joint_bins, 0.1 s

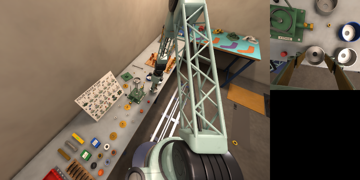R joints 3 60 114 0 6 -58, 708 -35 853, 0 0 -100, 82 -58 0, 88. Torso joints 342. Base. Head -2 55. Camera 53 207 1761, 58 -2 -82, -4 -100 0

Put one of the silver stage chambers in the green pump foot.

128 122 130 128 132 128 114 128 128 128 128 128 128
